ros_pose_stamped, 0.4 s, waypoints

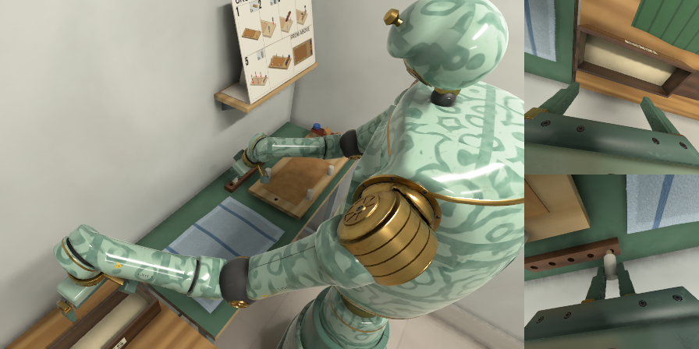R 547 -172 78, 52 -5 -85, 8 100 0, 20. L 530 419 179, 26 -1 -97, 0 100 -1, 110. Base. Camera 67 578 882, 33 -67 -67, -87 -49 6
right_pose: {position: {x: 0.5474, y: -0.1720, z: 0.0777}, orientation: {x: 0.040, y: 0.961, z: -0.013, w: 0.273}}
right_gripper: {position: 0.0199}
left_pose: {position: {x: 0.5303, y: 0.4186, z: 0.1791}, orientation: {x: 0.000, y: 0.992, z: -0.004, w: 0.129}}
left_gripper: {position: 0.1100}
base: {forward: 0.0000, left: 0.0000, turn_left: 0.000}

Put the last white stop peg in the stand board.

right_pose: {position: {x: 0.4407, y: -0.1864, z: 0.0930}, orientation: {x: 0.042, y: 0.960, z: -0.013, w: 0.275}}
right_gripper: {position: 0.0000}
left_pose: {position: {x: 0.5299, y: 0.4185, z: 0.1795}, orientation: {x: 0.000, y: 0.992, z: -0.003, w: 0.129}}
